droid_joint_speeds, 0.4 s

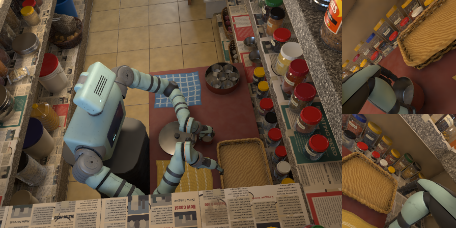R joints 64 29 -25 105 86 -141 101, 550 -111 1041, 0 0 -100, 100 0 0, 81, tips 13 -10 103, 18 89 104, 3 90 105. L joints 45 30 -44 107 61 -135 133, 499 139 848, 0 0 -100, -87 -50 0, 37, tips 13 -6 105, 13 -74 106, 5 -36 60. Torso joints 242. Base. Camera 616 -570 2270, -20 49 -85, 97 21 -11

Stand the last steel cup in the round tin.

[0.00, 0.00, 0.00, 0.00, 0.00, 0.00, 0.00, 0.00, 0.000, 0.000, 0.000, 0.000, 0.000, 0.000, 0.000, 0.000, 0.000, 0.09, 0.05, 0.39, 0.26, 0.98, -1.07, 0.72, 0.72, 0.000, -0.006, 0.000, 0.000, 0.005, -0.002, 0.000, 0.000, -0.010, 0.000, 0.000, 0.000, 0.000]
